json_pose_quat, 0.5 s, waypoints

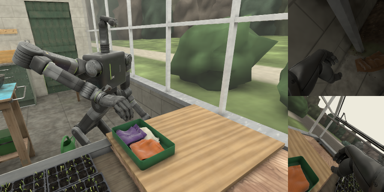R 415 -423 1022, 57 -2 -82, 82 -4 57, 19, tips 15 30 124, 21 64 126, 4 63 125, -12 64 122, -28 66 110. L 269 307 423, 0 -1 -100, -89 -46 0, 36, tips 15 -21 124, 21 -72 125, 4 -72 125, -12 -73 122, -27 -75 109. Base. Camera 779 -998 1379, -41 84 -36, 90 42 -4
{"right": {"position": [0.415, -0.423, 1.022], "rotation": [0.214, 0.692, 0.658, 0.206], "gripper": 0.019, "thumb": [0.015, 0.030, 0.124], "index": [0.021, 0.064, 0.126], "middle": [0.004, 0.063, 0.125], "ring": [-0.012, 0.064, 0.122], "little": [-0.028, 0.066, 0.110]}, "left": {"position": [0.269, 0.307, 0.423], "rotation": [0.003, 0.854, -0.521, 0.001], "gripper": 0.036, "thumb": [0.015, -0.021, 0.124], "index": [0.021, -0.072, 0.125], "middle": [0.004, -0.072, 0.125], "ring": [-0.012, -0.073, 0.122], "little": [-0.027, -0.075, 0.109]}, "base": [0.000, 0.000, 0.000]}

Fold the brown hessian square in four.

{"right": {"position": [0.417, -0.424, 1.021], "rotation": [0.213, 0.692, 0.658, 0.206], "index": [0.021, 0.064, 0.125], "middle": [0.004, 0.064, 0.125], "ring": [-0.013, 0.064, 0.122]}, "left": {"position": [0.270, 0.307, 0.423], "rotation": [0.003, 0.853, -0.521, -0.001], "middle": [0.004, -0.071, 0.125]}, "base": [-0.013, 0.019, -0.062]}
